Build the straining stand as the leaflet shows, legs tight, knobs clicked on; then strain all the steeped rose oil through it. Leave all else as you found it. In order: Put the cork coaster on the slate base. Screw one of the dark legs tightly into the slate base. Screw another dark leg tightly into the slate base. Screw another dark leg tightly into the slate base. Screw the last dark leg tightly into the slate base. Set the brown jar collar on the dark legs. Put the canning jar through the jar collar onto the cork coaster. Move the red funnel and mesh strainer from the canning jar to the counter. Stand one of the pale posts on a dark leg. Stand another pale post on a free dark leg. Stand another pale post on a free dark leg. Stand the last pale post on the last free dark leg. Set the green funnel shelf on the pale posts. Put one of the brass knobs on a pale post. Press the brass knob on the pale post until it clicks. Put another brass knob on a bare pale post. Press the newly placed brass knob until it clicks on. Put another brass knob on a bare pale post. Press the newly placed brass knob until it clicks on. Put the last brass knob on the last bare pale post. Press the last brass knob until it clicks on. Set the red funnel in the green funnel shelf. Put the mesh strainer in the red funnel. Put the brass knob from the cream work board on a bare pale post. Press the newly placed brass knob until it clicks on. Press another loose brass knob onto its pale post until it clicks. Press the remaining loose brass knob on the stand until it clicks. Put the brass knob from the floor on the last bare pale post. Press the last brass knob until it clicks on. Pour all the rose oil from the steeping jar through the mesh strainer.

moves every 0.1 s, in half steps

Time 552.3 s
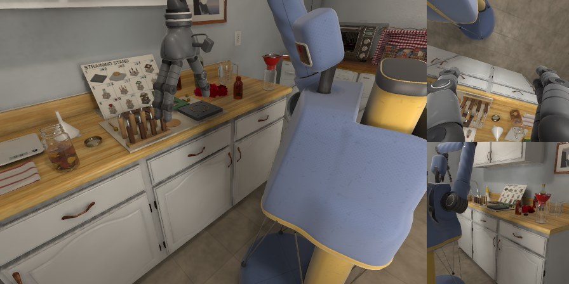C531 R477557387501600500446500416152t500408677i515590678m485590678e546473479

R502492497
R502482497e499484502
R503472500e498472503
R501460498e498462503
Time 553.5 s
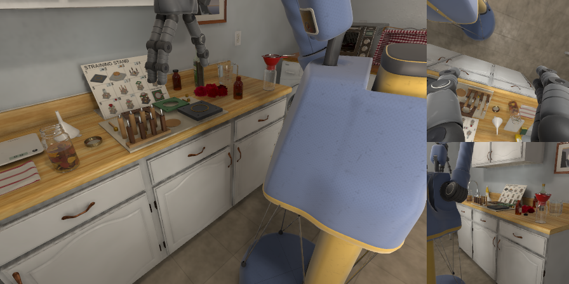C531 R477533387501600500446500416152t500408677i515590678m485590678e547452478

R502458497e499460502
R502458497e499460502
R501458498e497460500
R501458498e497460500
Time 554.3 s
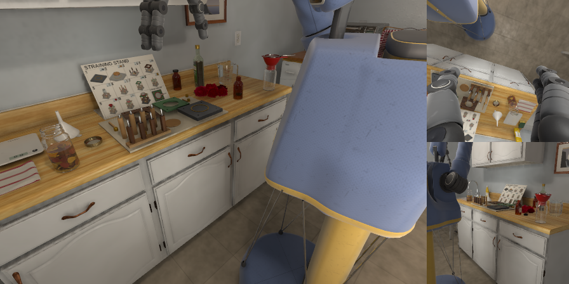C531 R477516387501600500446500416152t500408677i515590678m485590678e547434478

R502464497e494462505
R501476498e490470507
R501488498e491484506
hold
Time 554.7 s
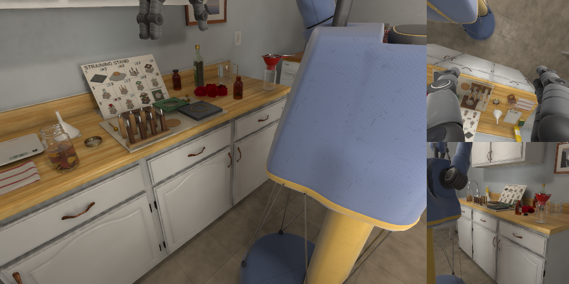C531 R477512387501600500446501416152t500408677i515590678m485590678e546428479

hold
hold
hold
hold
Rt500496498i500504498m500504498
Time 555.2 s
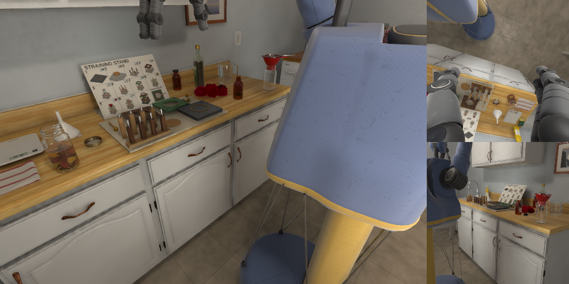C531 R477512387500600500446500416152t500408677i515590678m485590678e546428479

Rt500487492i500513493m500513493
Rt500479485i500522486m500522486
Rt500477482i500524484m500524484
Ri500518487m500518487
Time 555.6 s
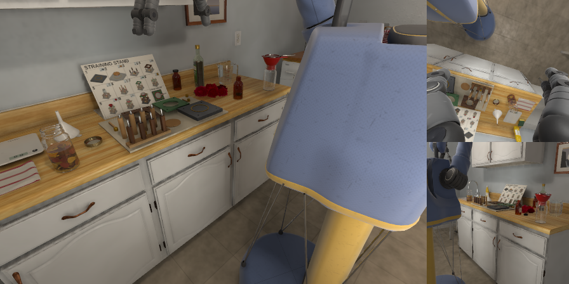C531 R477512387501600500446500416152t500390664i515609667m485609667e546428479

hold
Ri500504497m500504497
hold
R503500500t500503503i500496502m500496502
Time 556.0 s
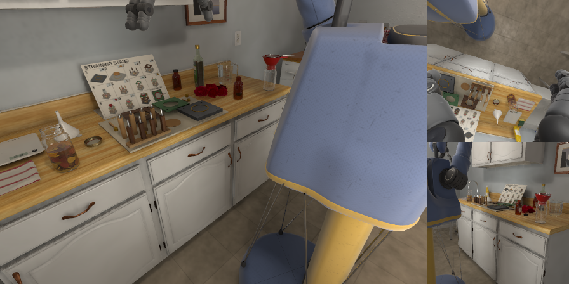C531 R477512387501600500446500416152t500381657i515618660m485618660e546428479

R500514517500504500500t500512511i500487509m500487509e508498516
R497532540500510500500e508500536
R498550569501516498500t500513510i500489508m500489508e492512567
R500564590501520498500t500514509i500489507m500489507e476524592
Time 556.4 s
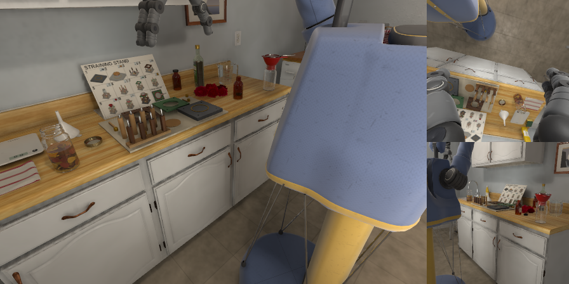C531 R476520397501600501439501421152t500394668i515605669m485605669e546428486

R500570603501522498500t500514509i500486509m500486509
R502572607501522498500t500511507i500487508m500487508
R505570604501522498500t500510504i500488505m500488505
R507570603504524498500t500509502i500487503m500487503e492536594
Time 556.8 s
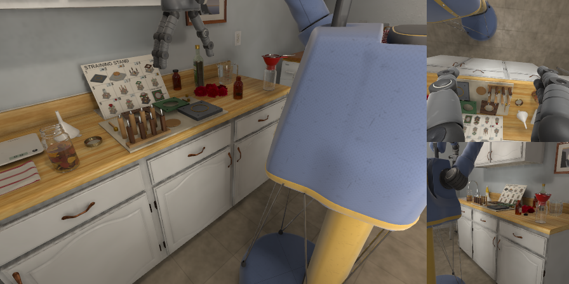C531 R476535420502600501427502432152t500409676i515590678m485590678e541436509

R507570603504524498500i500488501m500488501e498534589
R507570603502524497500i500488500m500488500e503538590
R506568605502522497500t500503500i500496500m500496500
R505568606502522497500t500509500i500496500m500496500
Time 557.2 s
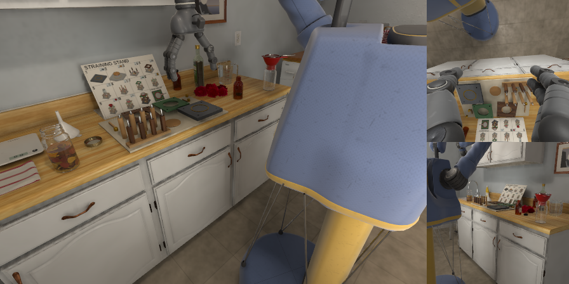C531 R477550443504600501417504445140t500415677i515578678m485578678e541444528

R503570605504524498500t500503501
R500574603504524498500t500515504i500486502m500486502e507544578
R492576597501524498500t500502499i500499499m500499499e504546571
R485578594501524498500i500501499m500501499e499550567
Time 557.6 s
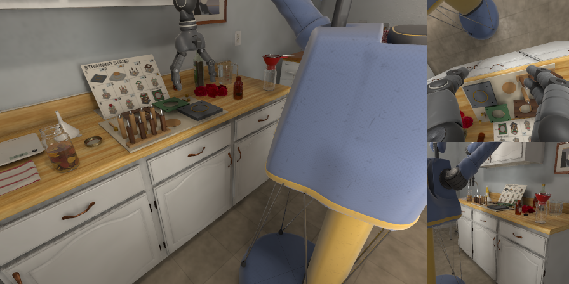C531 R476566465506600501408506461123t500425679i515571679m485571679e542454545

R477582590502526497500t500497498i500504499m500504499e491556558
R469586587502526497500t500499499i500503500m500503500e483560552
R460588580503524500500i500501500m500501500e476562545
R452588574503524500500e470562537
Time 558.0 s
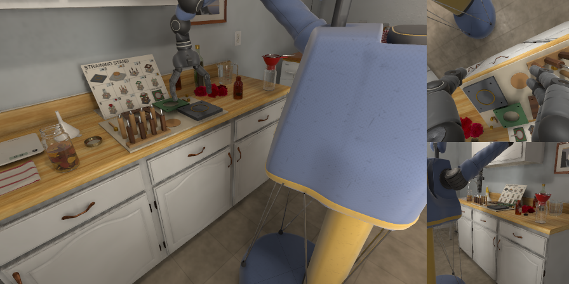C531 R469585483509600500403508478130t500423677i515575678m485575678e539466557

R442590567503524500500e463564530
R437590560503524500500e459564521
R434586551503522500500e455564513
R436578542503520500500e454560508
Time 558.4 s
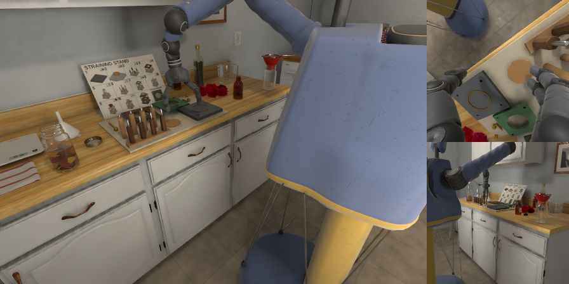C531 R456604496511599499401511495129t500423677i515575678m485575678e531479561

R443566529502516501500e459552501
R452554521502512501500e464544498
R460536513502508501500e472532497
R472524507502506501500e480522497
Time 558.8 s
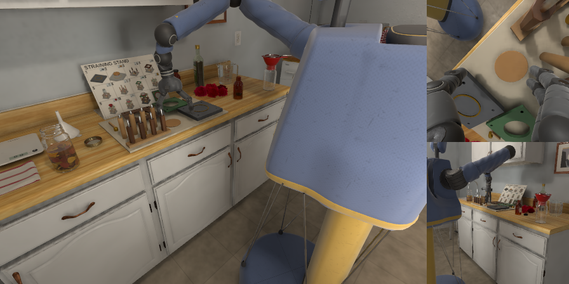C531 R447614501511599499401511503129t500423677i515575678m485575678e523488561

R484512501500504503500
hold
hold
hold
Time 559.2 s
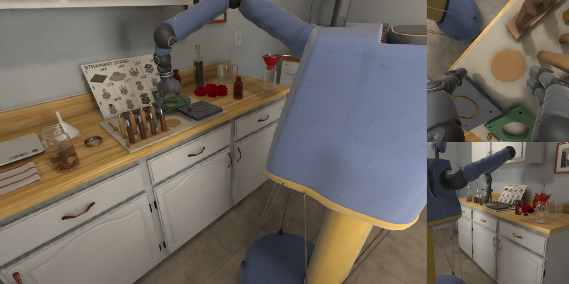C531 R446616501510599498401510504129t500423677i515575678m485575678e522490561

hold
hold
R501496496
R500494493
hold
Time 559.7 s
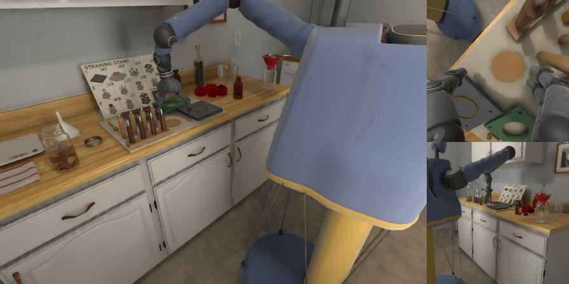C531 R445615500510599498401510504129t500423677i515575678m485575678e522489561

hold
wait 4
R501500496
R501504496
R502508494502500501500
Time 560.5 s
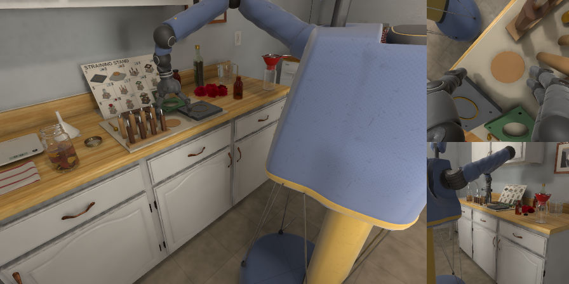C531 R445616500510599498401510504129t500423677i515575678m485575678e522490561

R502510494
R500510493
R501508496
R501508496
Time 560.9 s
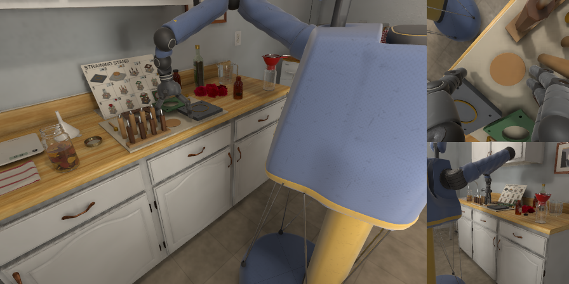C531 R445618499510600499401510504129t500423677i515575678m485575678e521491561

R501510498
R501510498
R501510498
R501510496
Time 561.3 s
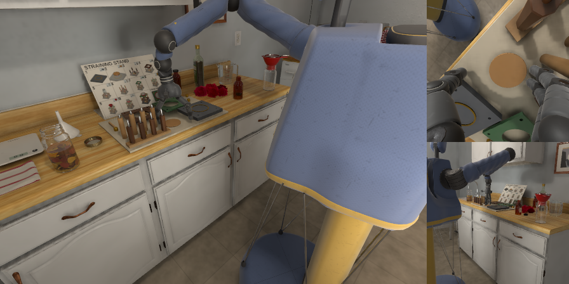C531 R446621500510600499401510504129t500423677i515575678m485575678e520493561

R501510496
R500508497
R502496497i500501500m500501500
hold
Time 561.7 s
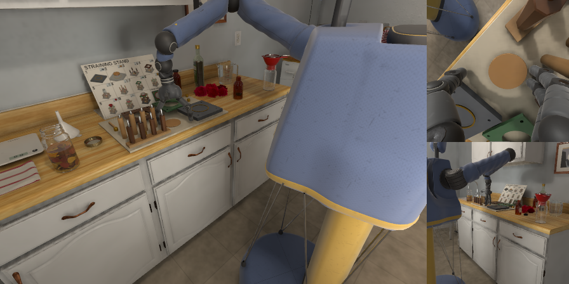C531 R446622499509600499400509504129t500423677i515575678m485575678e520494562

R500496497
hold
hold
hold
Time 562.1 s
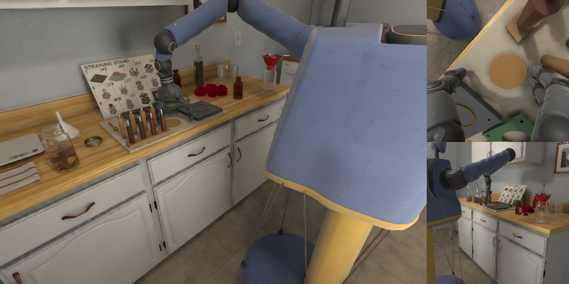C531 R446621499510600499401510504130t500423677i515576678m485576678e520494561

R518498496
R536498495502500501500
R542496494
R536496495
